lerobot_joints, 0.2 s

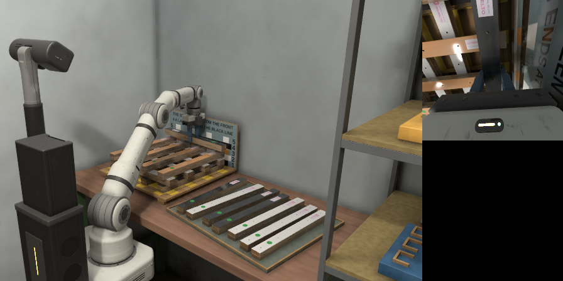R joints -13 44 48 0 89 -69, 716 151 150, -1 -1 -100, 99 -14 -1, 34. Torso joints 313. Base. Camera -692 -918 694, 79 54 -30, 57 -82 2
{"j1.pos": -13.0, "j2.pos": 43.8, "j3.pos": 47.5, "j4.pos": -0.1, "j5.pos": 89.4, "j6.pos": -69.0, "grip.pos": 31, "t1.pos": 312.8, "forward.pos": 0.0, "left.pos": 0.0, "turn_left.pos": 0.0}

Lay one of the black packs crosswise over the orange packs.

{"j1.pos": -13.9, "j2.pos": 45.6, "j3.pos": 45.4, "j4.pos": -0.2, "j5.pos": 89.3, "j6.pos": -70.1, "grip.pos": 0, "t1.pos": 312.9, "forward.pos": -0.2, "left.pos": 0.0, "turn_left.pos": 0.0}
